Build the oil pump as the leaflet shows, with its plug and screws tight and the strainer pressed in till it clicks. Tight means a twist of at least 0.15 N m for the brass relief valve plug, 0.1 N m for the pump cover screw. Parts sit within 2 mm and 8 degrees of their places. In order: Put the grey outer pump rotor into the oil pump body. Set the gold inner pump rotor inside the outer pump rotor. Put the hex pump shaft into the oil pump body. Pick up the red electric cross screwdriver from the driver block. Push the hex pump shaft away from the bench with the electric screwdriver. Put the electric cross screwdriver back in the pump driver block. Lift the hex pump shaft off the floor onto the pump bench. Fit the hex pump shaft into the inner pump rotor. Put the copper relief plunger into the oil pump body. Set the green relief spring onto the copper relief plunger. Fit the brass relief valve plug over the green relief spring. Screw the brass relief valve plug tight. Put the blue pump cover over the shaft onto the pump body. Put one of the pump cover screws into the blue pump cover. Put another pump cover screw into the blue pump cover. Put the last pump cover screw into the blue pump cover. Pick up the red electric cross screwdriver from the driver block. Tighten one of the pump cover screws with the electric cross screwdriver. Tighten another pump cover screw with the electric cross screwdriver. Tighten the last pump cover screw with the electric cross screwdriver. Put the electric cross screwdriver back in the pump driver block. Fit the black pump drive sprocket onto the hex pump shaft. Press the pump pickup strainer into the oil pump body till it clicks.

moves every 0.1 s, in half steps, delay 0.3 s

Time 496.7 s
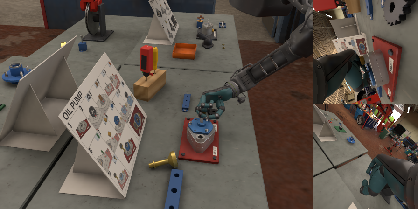C532 R486574681500600500402500481013t517527607i517567608m506543574r490541566e572572733 L545652465468541414594501465000t518465606i519444608m506457569r490459560e622560455

Li500499500
Lt500499500i500499500
hold
hold
L500482500
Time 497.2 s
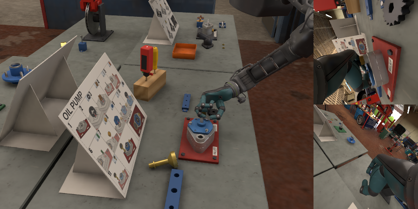C532 R486574681500600500402500481013t517527607i517567608m506543574r490541566e572572733 L545652465468541414594500465005t518468606i518440608m506457569r490459560e622560455

L500464500
L500468500i500499500m500500501r500500501
L500486500m500500502r500501503
Lm500501503r500501504
Lm500501503r500501504
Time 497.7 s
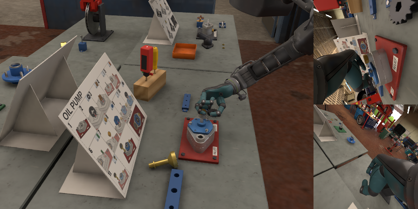C532 R487574681500600500402500481013t517527607i517567608m506543574r490541566e572572733 L546648465468541414594500465005t518468606i518439608m506457569r490459560e625558455

Lm500500502
Lt500501501i500499502m500499502
Lt500507508i499490511m500499511r500501505
Lt500522517i498475517m498487535r499498526
